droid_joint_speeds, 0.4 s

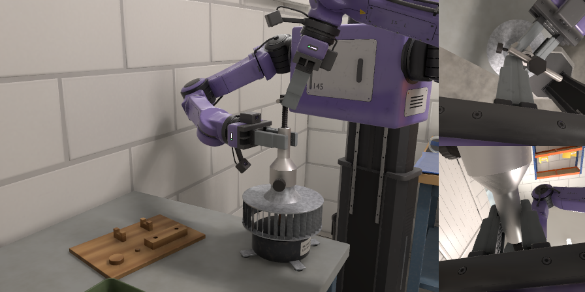R joints 57 39 101 105 150 37 74, 423 90 249, -11 99 1, -99 -11 1, 24. L joints 90 52 112 122 61 109 -16, 438 110 332, 20 -27 -94, -79 -61 1, 0. Torso joints 754. Camera 1036 624 440, -61 -75 -24, -77 63 0

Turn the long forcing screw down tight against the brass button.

[0.00, 0.00, 0.00, 0.00, 0.00, -0.01, 0.01, 0.84, 0.05, -0.31, -0.05, 0.04, -0.08, 0.01, 0.34, 1.00, 0.000]
